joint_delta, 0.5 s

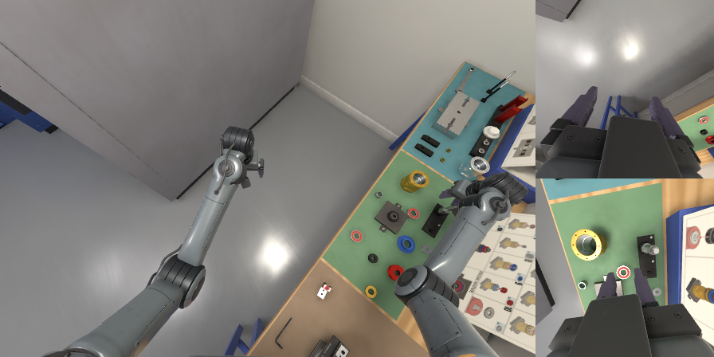R joints 19 15 43 72 6 -84 -13, 450 -639 166, 16 -12 -98, -61 -79 0, 34. L joints 19 -5 -21 86 8 -106 14, 513 83 217, 0 0 -100, 0 -100 0, 94. Torso joints 682. Base. Camera 216 1 929, 36 1 -93, 2 -100 0

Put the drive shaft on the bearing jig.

R552580540352499561507500 B500500500
